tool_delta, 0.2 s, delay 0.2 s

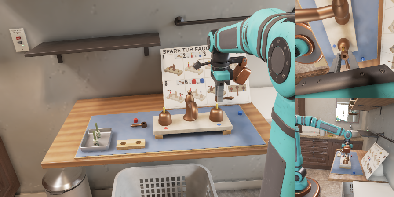R 243 458 902, 0 100 0, 1 0 100, 23. Camera 1364, -4 44 90, 100 9 0

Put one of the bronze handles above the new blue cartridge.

R506497502500501500477
